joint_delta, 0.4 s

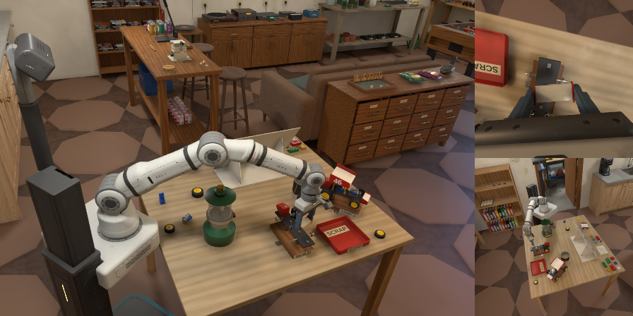R joints 56 55 56 0 70 50, 454 -586 181, 0 1 -100, -96 28 1, 65. Torso joints 533. Base. Camera -616 -899 1148, 73 43 -54, 53 -85 5

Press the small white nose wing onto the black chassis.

R509563425499504650490 B500500500
